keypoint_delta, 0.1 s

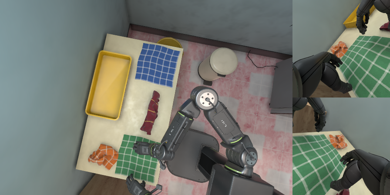R -17 908 -206, -1 100 0, -100 -1 -6, 60, tips 13 3 104, 18 77 105, 4 75 105, -11 76 103, -22 73 92. L -50 908 -372, 0 100 0, 90 0 -44, 59, tips 13 -3 104, 18 -75 105, 3 -76 105, -11 -77 102, -23 -77 91. Base. Camera 995, 0 100 8, 100 0 0

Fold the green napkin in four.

R495517499494500494503499507t500501500i500497500m500498500r500498500l499502499 L494517502497500507501499495t500497500i500502500m500501500r500503500l500501500 B500500500
